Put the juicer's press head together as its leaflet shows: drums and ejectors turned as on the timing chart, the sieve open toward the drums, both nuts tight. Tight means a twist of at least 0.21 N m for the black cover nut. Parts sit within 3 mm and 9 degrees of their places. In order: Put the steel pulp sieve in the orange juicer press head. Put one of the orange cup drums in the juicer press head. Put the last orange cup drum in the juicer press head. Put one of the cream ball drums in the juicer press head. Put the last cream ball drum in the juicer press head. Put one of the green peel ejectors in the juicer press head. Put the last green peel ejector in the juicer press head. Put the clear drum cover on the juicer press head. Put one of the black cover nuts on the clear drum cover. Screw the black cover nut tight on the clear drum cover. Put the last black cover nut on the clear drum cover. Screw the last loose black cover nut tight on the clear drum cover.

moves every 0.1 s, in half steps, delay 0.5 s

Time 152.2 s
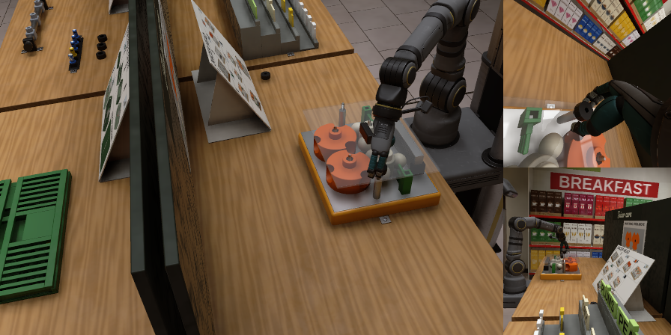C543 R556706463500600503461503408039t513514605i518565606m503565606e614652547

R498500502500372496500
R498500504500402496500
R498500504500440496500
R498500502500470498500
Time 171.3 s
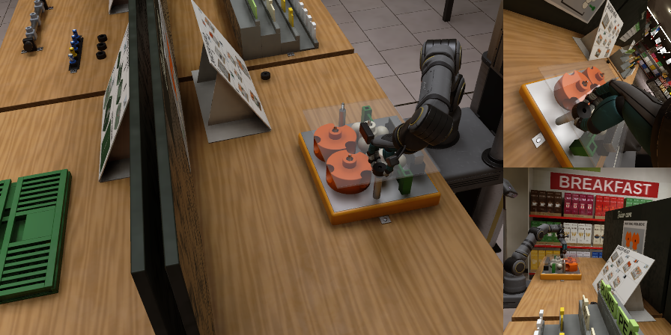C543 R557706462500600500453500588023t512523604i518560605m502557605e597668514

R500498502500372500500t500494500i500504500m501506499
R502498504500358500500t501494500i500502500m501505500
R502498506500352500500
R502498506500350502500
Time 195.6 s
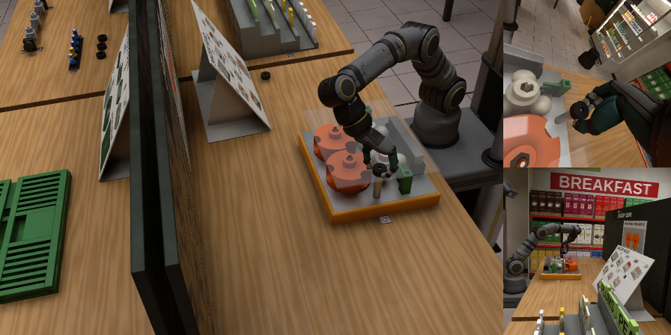C543 R555706461500600500579500438028t513519604i518563605m503556605e587664528

R504498502498644502500t504517496i499491499m500497498
R506496498498636502500t504515497
R506496494498632504500t504513497i500494499m501495498
R504496492498634504500
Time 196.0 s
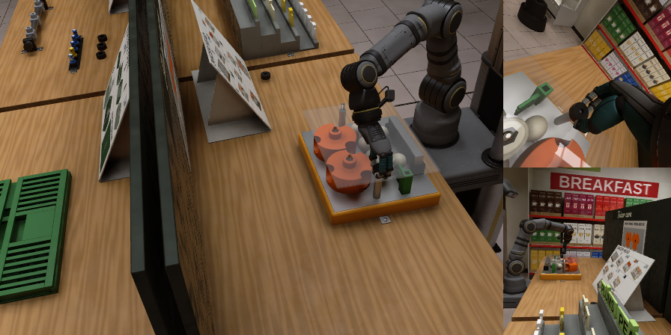C543 R555706462500600502517501401026t511519605i518563605m503552606e602655539

R502496490498638506500
R502496490498644506500t506513497
R500494488498648506500
R498494488498650506500
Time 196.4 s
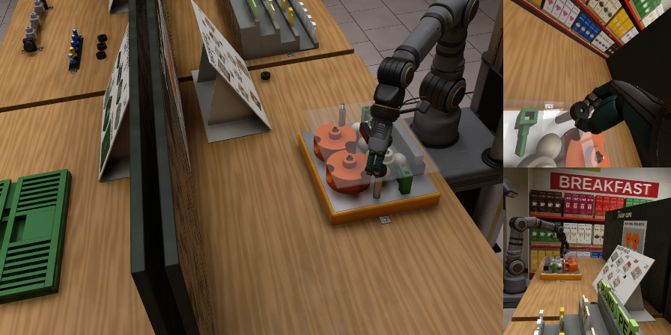C543 R555706463502600502443503418021t510523604i517559605m503553605e614652547

R496496488500650506500t509514497m500494498
R496496490502650506500
R496496490502642504500t506514497m500494498
R496498492502624504500
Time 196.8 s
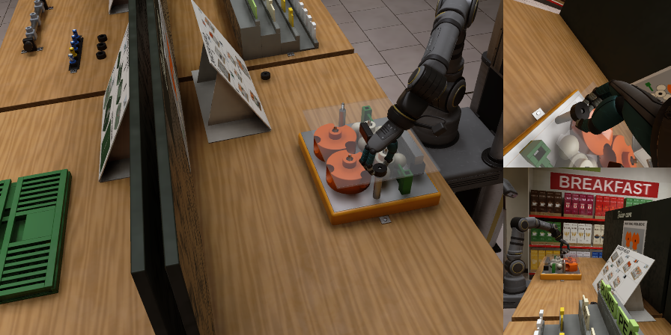C543 R556706463503600501403503477022t508522604i518559605m504554605e613652543

R496498494502594502500
R496498496502558502500
hold
hold
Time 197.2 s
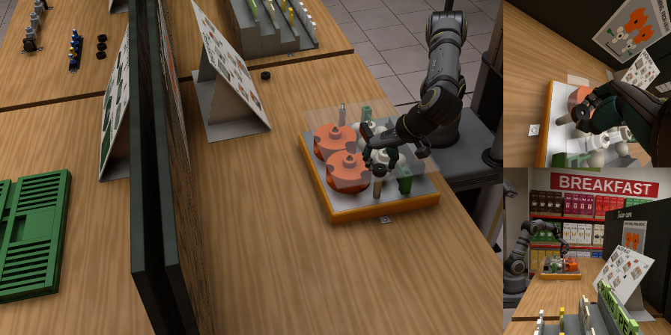C543 R556706462501600499416502554023t507521604i518558605m503555606e603658528

Rt509511497i500493498m502490496
hold
hold
R496500500
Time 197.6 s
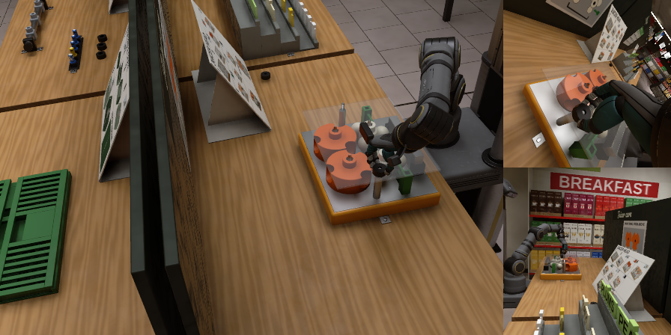C543 R556706462500600500450500587022t506523604i518559605m502558606e597667514

hold
hold
hold
R494498496500496500500t507511498i499494499m500492497
R492496496500494500500t503505499i500497499m500496499
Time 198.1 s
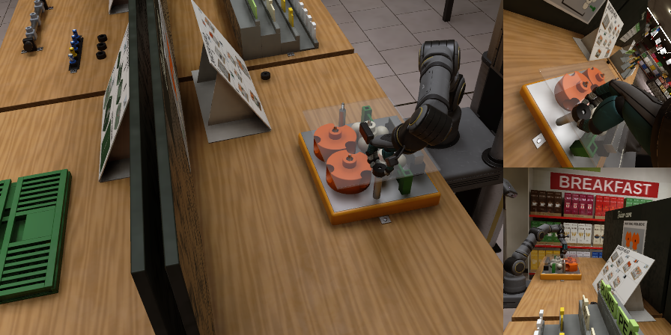C543 R556706462500600500453500588022t506523604i518559605m503558606e597668513

R492496496500486500500t500499500i500501500m501500500
R494496496500474500500m501501500
R494498498500450498500t501498500i500501500m501501499
R498498500500424498500t501498500i500502500m500501499
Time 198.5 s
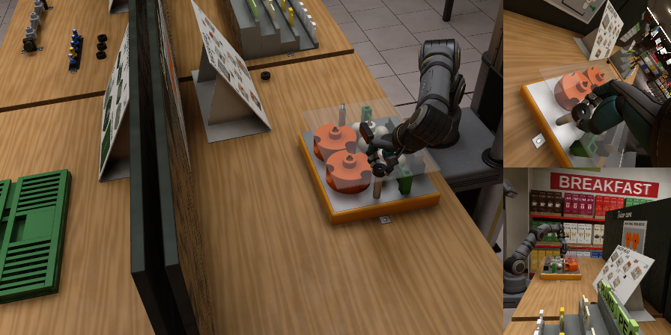C543 R556706462500600500453500588022t507523604i518559605m503557606e597668514

R500498502500400500500t501496500i500504500m500502499
R500498502500386500500t503493500i500506500m500506499
R502498504500390500500t504494500i500504500
R500498504500406502500t504496501i500501501m500503500
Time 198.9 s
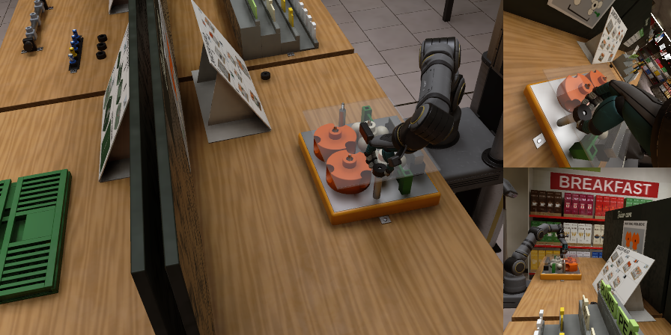C543 R556706461500600500446500584027t506521604i518560605m503560607e597667514

R500498504500436502500i500499500
Rt502500500m500499500
hold
Rt501500500
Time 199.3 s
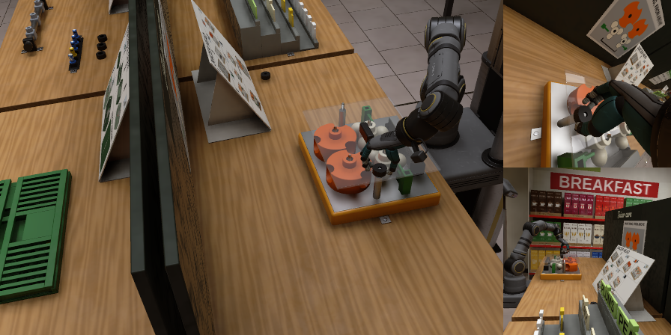C543 R555706461501600500411501546036t508516604i518565605m503564605e602659525

hold
hold
Rt500503500i500498500m500497500
Rt500505500i500496500m500495500
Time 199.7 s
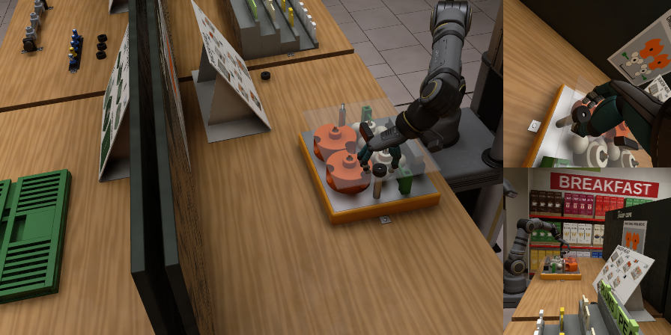C543 R556706461500600500401500513039t512514604i518565605m503566605e607655535

Rm500495500
Rt500504500i500496500m500495500
Rt500504500i500496500m500495500
Rt500501500i500496500m500495500
Rt500499500i500496500m500495500
Ri500496501m500500499
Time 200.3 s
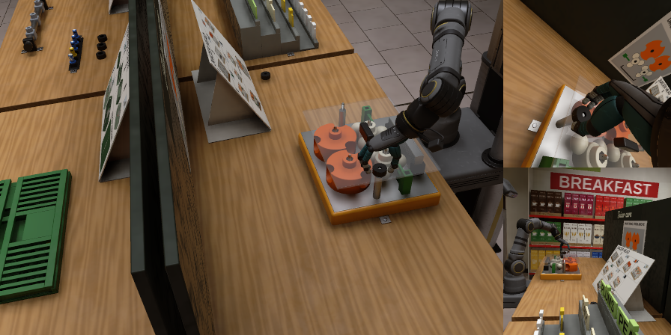C543 R556706461500600500401500513035t512515604i518563605m503563605e607654535

R500500502500502500500
R500500500500514500500i500495500m500501500
R500500500500530500500t501509498i499495498m500496499
R498500500500544498500t502520495i499488495m500492498
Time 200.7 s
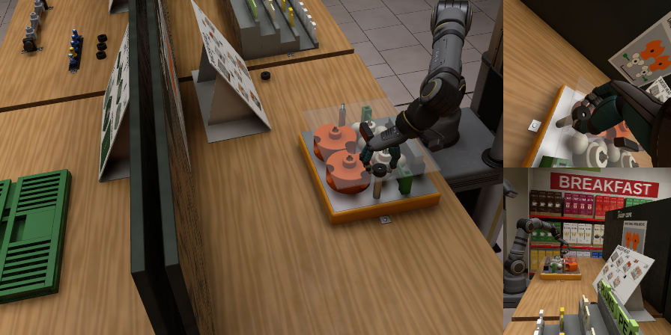C543 R556706461500600500401500513027t512518605i518558605m503558606e607654535

R500498500500550500500t503531489i499481492m501488496
R500498502500552500500t504534486i499478490m501487495
R500498502500552500500t504531488i498480492
R500498502500554500500t505531487i498480491
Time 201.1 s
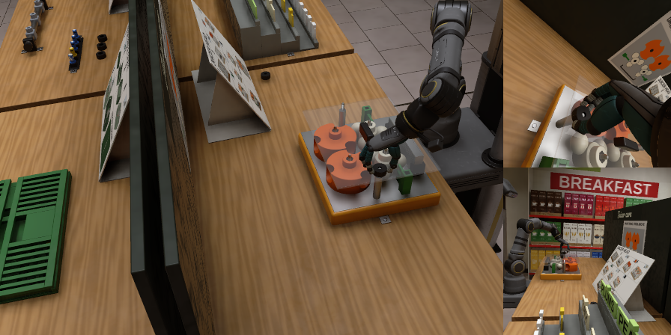C543 R556706461500600500401500514027t512517605i518555606m503558605e607655535

R500498502500554500500t506533486i500478491m501486495
R502498502500554500500i501477490
R502498502500550500500t504532486
R500498500500538500500
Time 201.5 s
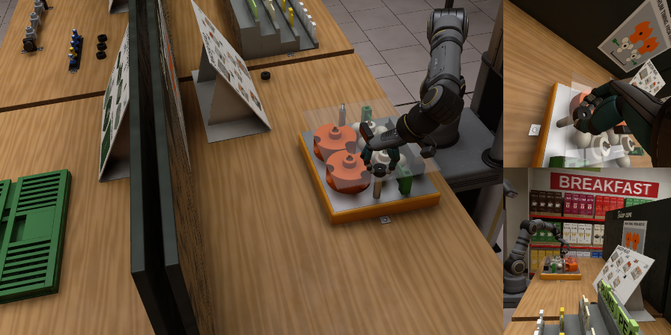C543 R555706461500600500407500538022t511521604i518554605m503557605e604657529

hold
hold
hold
hold
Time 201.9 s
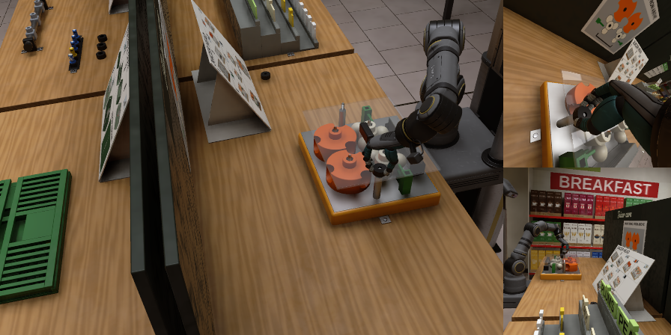C543 R555706461500600500422500562022t512521604i519554605m504557606e601661522

hold
Rt503517495i500488496m500492497
R502496500t499500500i500499500m500499500
Rt500499500i500501500m500501500
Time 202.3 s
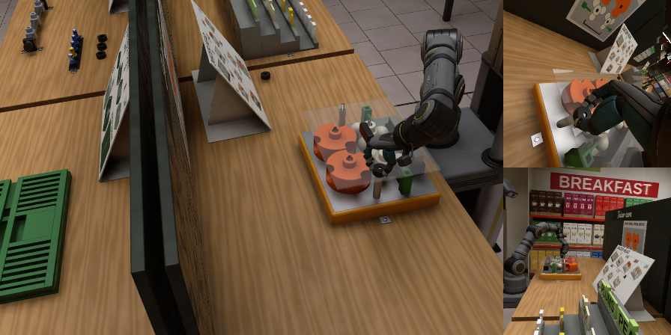C543 R555706461500600500433500574022t511521604i517554605m504557606e599664518

R502498500t500498500i499501500m500501500
Rt500498500i499501500m500501500
Rt500497500i500501500m500502500
Rt501493500i500508499m500507499
Rt501495500i500509499m500507499
Rm500504499
Ri501502500m500499500
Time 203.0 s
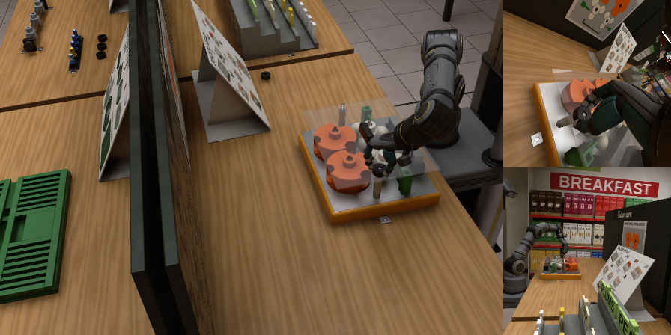C543 R555706461500600500433500575027t511519604i517557606m504560606e599664518

R498500502m500498500
Ri500498500
hold
R498500502
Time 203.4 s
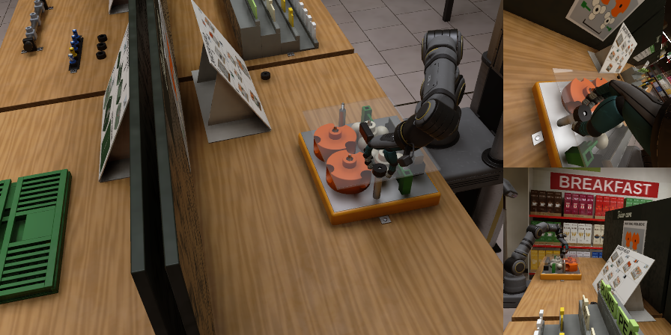C543 R556706461500600500433500574038t512514604i517564605m504566605e599664518

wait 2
R498500504500484500500
R498498504500464500500
R498498504498428500500
R500498504498394500500
R500498504500370500500
R502498504500358500500
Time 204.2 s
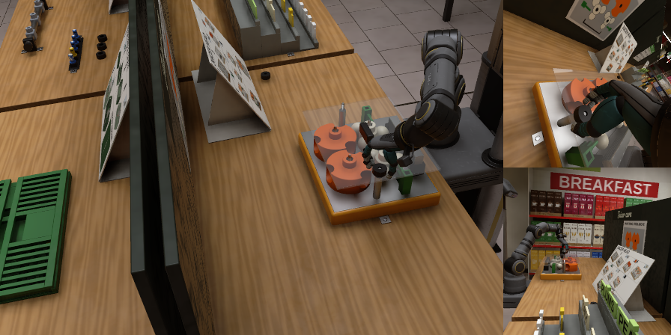C543 R555706461500600500433500574040t512513604i517565605m504565605e599664518

R502500504500354500500
R500500504500352500500
R498498506498356502500
R496496504496362502500
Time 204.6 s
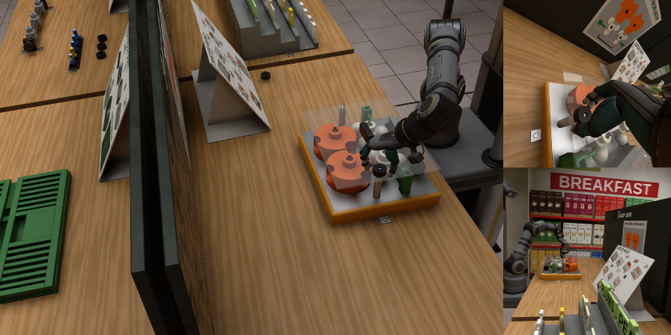C543 R555706461500600500414501551040t512513604i517565605m504565605e602659526

R494494504494368502500
R492494502494372502500
R490492500494378502500
R492494498494388500500
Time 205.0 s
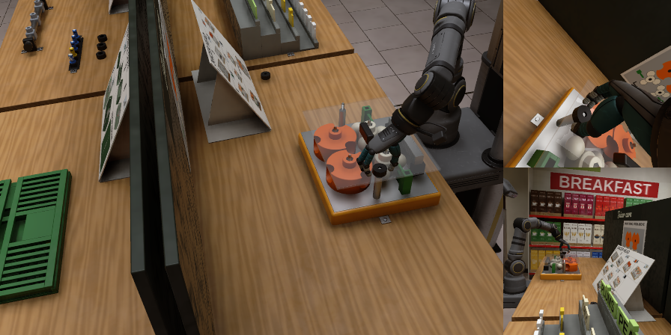C543 R556707462502600501403502476040t512513604i517565605m504565605e611653542

R494494498494408500500
R496496498496440500500
R498496500
hold
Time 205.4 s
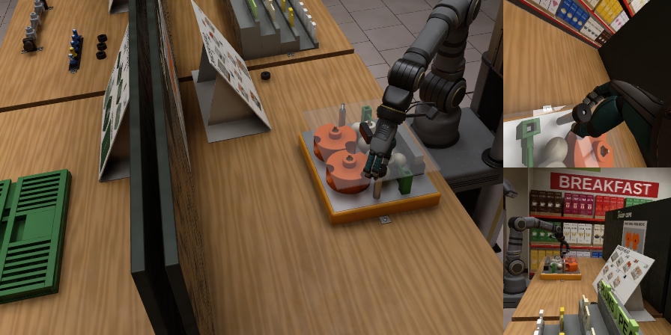C543 R556707462501600502443502418040t512513604i517565605m504565605e615652547

hold
hold
hold
R498500502500504500500t501505500i500496500m500495500
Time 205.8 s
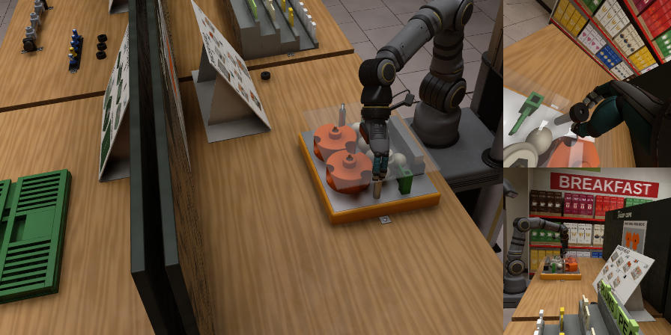C543 R555706462500600501491501400040t512513604i517565605m504565605e609653544

R498500502500508500500
R500500502500520500500i500496500m500495500
R500498500500532500500t500504500i500496500m500495500
R500498500500556500500i500496500m500495500
R500498500500578500500t500499500i501496500m500495500
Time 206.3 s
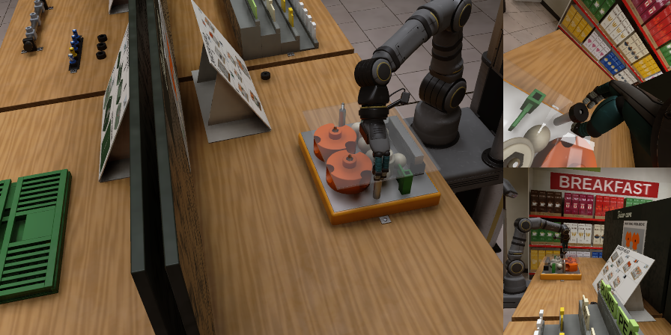C543 R555706462500600500497500400040t512513604i517565605m504565605e608653543

R502500500500602500500i501496500m500495500
R502500500498616500500i500501500m500495500
R502498500498628502500m500495500
R500496498498634502500t501505500i499498500m500498499
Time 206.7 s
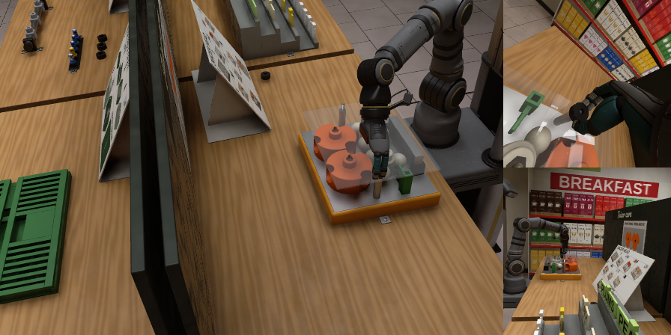C543 R555706462500600500488500401030t513518604i517560605m504559605e610652544

R498496498498640504500t501510499i500493499m500497498
R496494498498644506500t501514497i500490498m500494497
R496494498500646506500i500492498
R496494498500648506500t503514497i499491498m500492497
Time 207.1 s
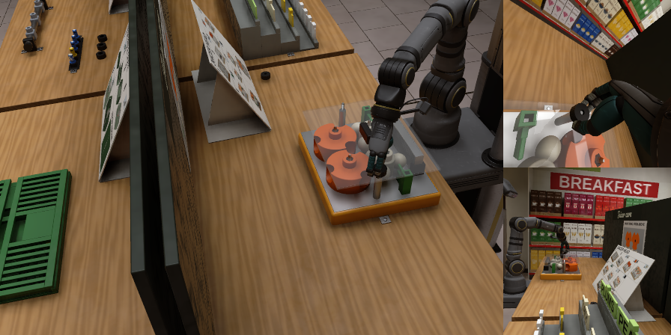C543 R555706462501600502444502417027t512516604i518557605m504554606e614652547

R496494498500648506500
R496494498502648504500i500492498
R498496498502636504500
R498496498502618502500t507515497i500493498
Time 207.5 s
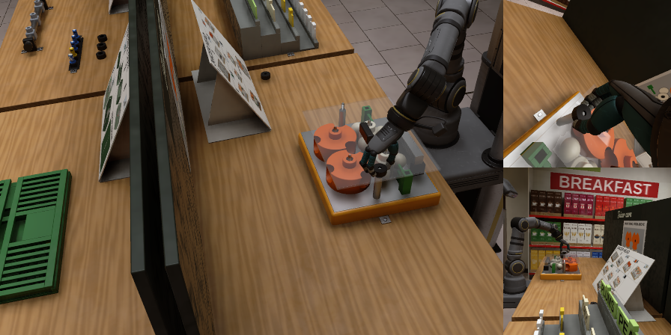C543 R556707462503600501403503474025t512519604i518556605m503555606e612652542

R502498500502584500500
R502498500502550500500t506513497m501488496
hold
Rt501509498m500488496
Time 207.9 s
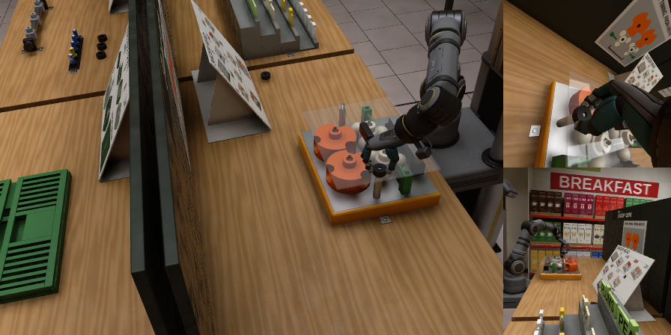C543 R555706462501600499413502550024t509518604i517555605m503556606e602659526

hold
hold
R500498502500500500500
hold
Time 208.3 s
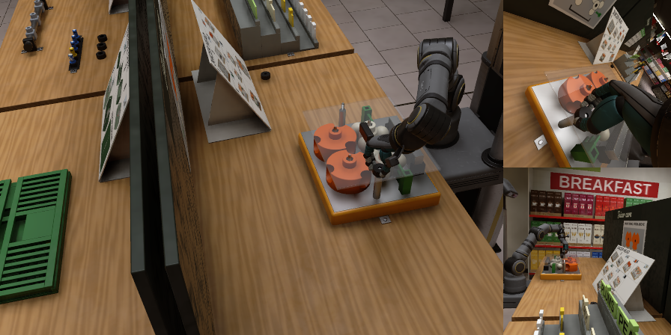C543 R554706461500600499450501586021t514523604i518554605m503558607e596668514

hold
Rt501509498m501486495
hold
R500498502500500500500
Rm500488495
hold
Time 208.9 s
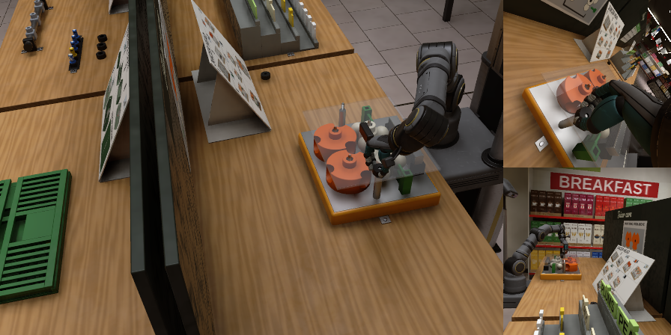C543 R554706461499600500453500588020t513523604i518553605m503558607e596669513

hold
R504498500500498498500t500506498i500498499m500492497
R508498500500494496500t500501500i500499500m500499500
R508498500500486496500t500499500i500501500m500501500
R508498500500474498500t500498500i500501500m500501500
R506498502500450498500t500498500i500502500m500501500
R504498502500424500500t500497500i500502500m500501499
R502498504500400500500t500493500i500508500m500507498
